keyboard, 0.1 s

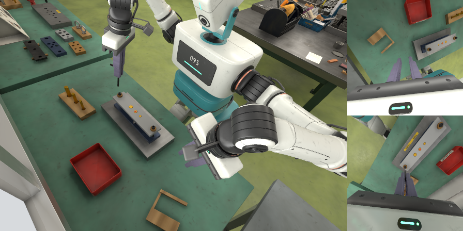R -151 434 552, -14 99 4, -28 0 -96, 5. L 93 453 234, -22 94 27, -52 -34 78, 26. Base. Camera 647, 9 76 64, 99 -12 0

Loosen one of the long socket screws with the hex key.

R> f10 x5
